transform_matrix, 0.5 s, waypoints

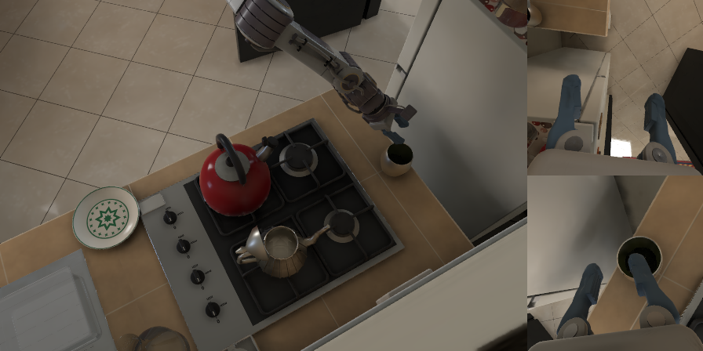R 560 -206 121, 64 25 -72, 27 -96 -10, 31. L 317 -1 430, -5 -13 -99, -82 57 -3, 72. Base. Camera 614 -814 993, -27 33 -90, 81 58 -2
right matrix: 0.718 0.267 0.643 0.560 0.131 -0.959 0.252 -0.206 0.683 -0.097 -0.724 0.121; gripper: 0.031
left matrix: -0.564 -0.824 -0.046 0.317 -0.815 0.565 -0.126 -0.001 0.130 -0.034 -0.991 0.430; gripper: 0.072
base: 0.000 0.000 0.000

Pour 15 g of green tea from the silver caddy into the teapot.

right matrix: 0.718 0.272 0.641 0.564 0.134 -0.957 0.257 -0.201 0.683 -0.099 -0.723 0.104
